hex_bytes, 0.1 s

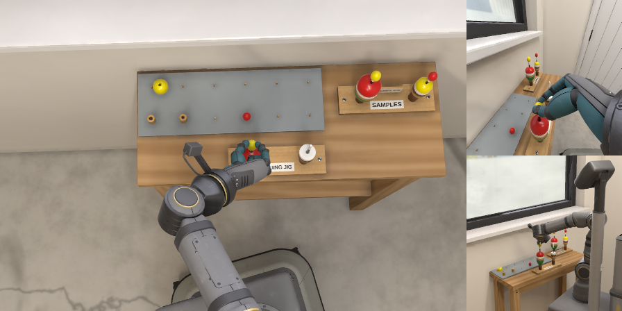R 28 1132 235, 5 73 68, 100 0 -7, 4, tips 14 27 105, 13 48 105, 6 38 53. Camera 1318, -1 98 19, 100 1 0

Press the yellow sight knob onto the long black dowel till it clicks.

7F37FF805800800800FFF800800800800800800800800800
